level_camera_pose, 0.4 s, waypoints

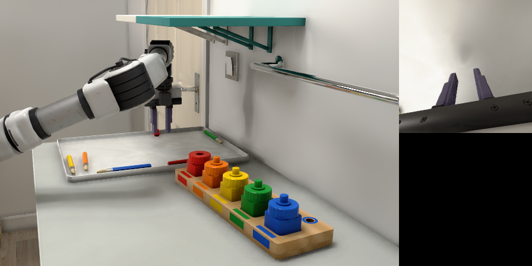R -111 335 1298, -1 100 -1, 91 1 41, 31. Base. Camera 402, 0 26 97, 100 -1 0
R472584575499600499591501541031 B500500500

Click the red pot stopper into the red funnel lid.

R466585611500600500591500541031
